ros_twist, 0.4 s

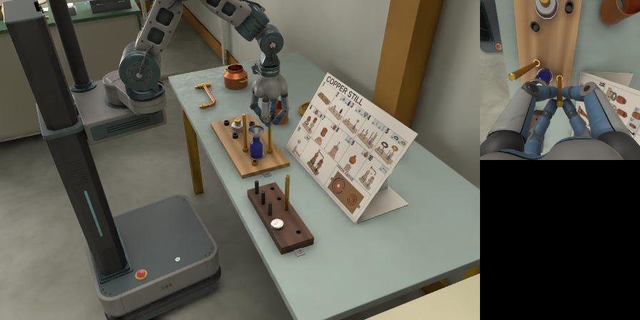R 438 -290 871, 1 0 -100, 68 -73 0, 16, tips 0 -17 157, 17 0 157, 0 18 158, -18 0 157. Base. Camera -124 -1236 1534, 34 72 -60, 89 -46 -4

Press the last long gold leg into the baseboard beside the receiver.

twist: {linear: {x: 0.000, y: 0.000, z: 0.040}, angular: {x: 0.00, y: 0.00, z: 0.00}}
gripper: {position: 0.028}
thumb: {thumb_x: 0.000, thumb_y: 0.001, thumb_z: 0.000}
index: {index_x: -0.004, index_y: 0.000, index_z: -0.001}
middle: {middle_x: 0.000, middle_y: -0.003, middle_z: 0.001}
ring: {ring_x: 0.004, ring_y: 0.000, ring_z: 0.000}
cmd_vel: {linear: {x: 0.000, y: 0.000}, angular: {z: 0.000}}
